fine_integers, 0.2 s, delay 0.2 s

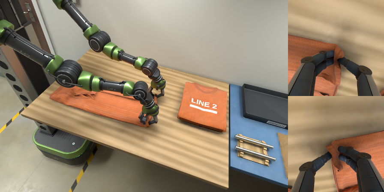R 755 -110 18, -8 0 -100, -99 7 8, 11, tips 0 -15 144, 12 13 145, -12 13 145. L 746 101 17, -8 0 -100, 99 11 -8, 5, tips 0 11 142, 12 -11 144, -12 -11 144. Base. Camera 861 -691 843, -16 67 -72, 96 29 6
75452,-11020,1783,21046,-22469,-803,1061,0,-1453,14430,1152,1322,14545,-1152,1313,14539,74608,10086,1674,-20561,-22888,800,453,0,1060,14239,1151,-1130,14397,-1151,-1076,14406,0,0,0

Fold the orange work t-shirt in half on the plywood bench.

74923,-11060,1384,20985,-22442,-835,43,0,440,13526,1152,-154,13946,-1151,-184,13950,74244,10040,1340,-20551,-22869,812,0,0,-442,13544,1152,118,13972,-1151,160,13982,-3,5,0
